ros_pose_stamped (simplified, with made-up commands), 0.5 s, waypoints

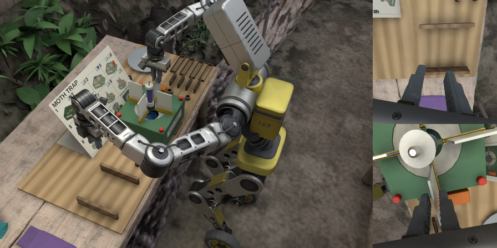R 428 -5 243, 0 0 -100, 100 1 0, 14. L 456 420 283, 0 0 -100, -97 25 0, 29. Base. Camera -113 1003 1289, 24 -60 -76, -92 -40 3
right_pose: {position: {x: 0.4278, y: -0.0051, z: 0.2432}, orientation: {x: 0.704, y: 0.710, z: -0.001, w: 0.001}}
right_gripper: {position: 0.0139}
left_pose: {position: {x: 0.4558, y: 0.4198, z: 0.2835}, orientation: {x: -0.612, y: 0.791, z: -0.002, w: 0.000}}
left_gripper: {position: 0.0286}
base: {forward: 0.0000, left: 0.0000, turn_left: 0.000}

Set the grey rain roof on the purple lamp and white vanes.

right_pose: {position: {x: 0.4542, y: -0.0412, z: 0.2850}, orientation: {x: 0.740, y: 0.672, z: 0.011, w: 0.007}}
left_pose: {position: {x: 0.4557, y: 0.4199, z: 0.2834}, orientation: {x: -0.612, y: 0.791, z: -0.002, w: 0.000}}
